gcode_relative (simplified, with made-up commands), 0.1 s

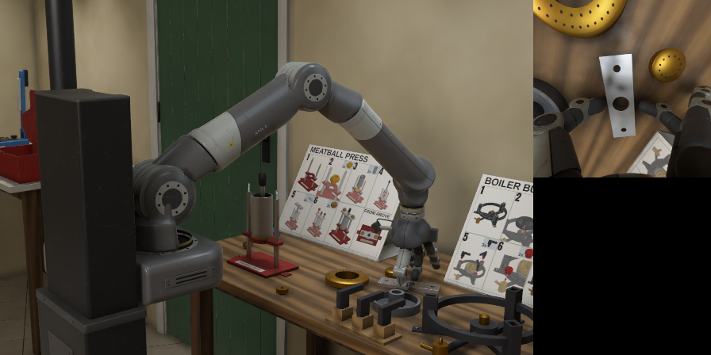R 717 -98 11, 3 2 -100, 93 37 4, 53, tips 0 -39 162, 30 119 162, 0 37 165, -30 124 158. Base. Camera -641 -1217 654, 61 76 -21, 78 -62 0

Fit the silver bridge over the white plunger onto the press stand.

G91 G1 X0.0 Y0.0 Z0.0 A0.0 B0.0 C0.0 S44.2
M100 (thumb) 0.0 2.6 -2.6
M100 (middle) 0.0 -2.7 -2.6
